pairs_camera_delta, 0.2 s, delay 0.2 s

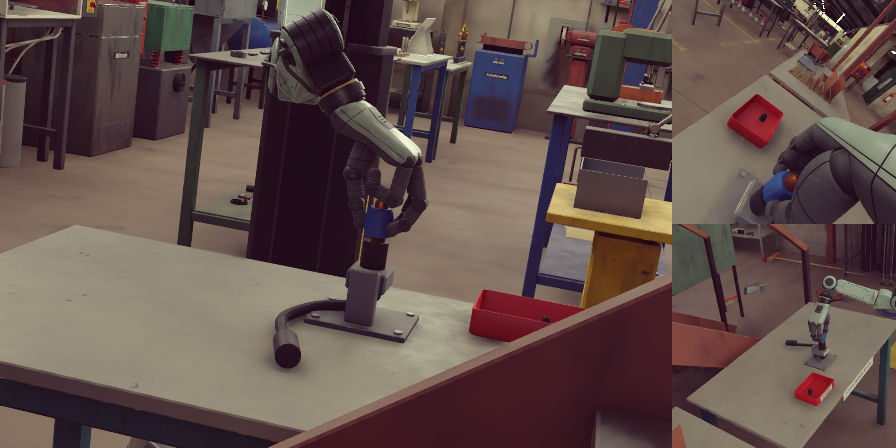R 59 -6 1516, -14 97 22, 95 19 -24, 29, tips 20 32 148, 31 80 150, 8 79 149, -13 49 74. Camera 458, 13 -97 -21

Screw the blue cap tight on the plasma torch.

position x=+1 y=-1 z=-1 rotation rx=-3.9 ry=+26.4 rz=+5.9 grip=-15 thumb thumb_x=+1 thumb_y=+24 thumb_z=-7 index index_x=-2 index_y=-12 index_z=-3 middle middle_x=-1 middle_y=-10 middle_z=-4 ring ring_x=+0 ring_y=+2 ring_z=-5
